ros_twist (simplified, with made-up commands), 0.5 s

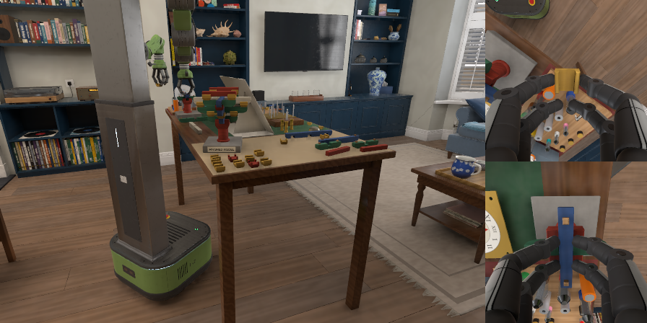R 465 193 971, -1 -1 -100, -80 59 0, 13, tips 18 -14 146, 18 15 146, -18 14 145, -18 -15 146. L 439 391 1029, 0 0 -100, -1 100 0, 25, tips 18 21 146, 18 -20 146, -18 -11 143, -18 11 143. Base. Camera -887 -1153 1158, 78 53 -33, 56 -83 -1

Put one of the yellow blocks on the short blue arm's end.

right_twist: {linear: {x: -0.001, y: 0.001, z: -0.027}, angular: {x: 0.00, y: 0.00, z: 0.00}}
right_gripper: {position: 0.000}
right_thumb: {thumb_x: 0.000, thumb_y: 0.000, thumb_z: 0.000}
right_index: {index_x: 0.000, index_y: 0.000, index_z: 0.000}
right_middle: {middle_x: 0.000, middle_y: 0.000, middle_z: 0.000}
right_ring: {ring_x: 0.000, ring_y: 0.000, ring_z: 0.000}
left_twist: {linear: {x: 0.000, y: 0.000, z: 0.000}, angular: {x: 0.00, y: 0.00, z: 0.00}}
left_gripper: {position: 0.011}
left_thumb: {thumb_x: 0.000, thumb_y: 0.000, thumb_z: 0.000}
left_index: {index_x: 0.000, index_y: 0.000, index_z: 0.000}
left_middle: {middle_x: 0.000, middle_y: 0.000, middle_z: 0.000}
left_ring: {ring_x: 0.000, ring_y: 0.000, ring_z: 0.000}
cmd_vel: {linear: {x: 0.000, y: 0.000}, angular: {z: 0.000}}
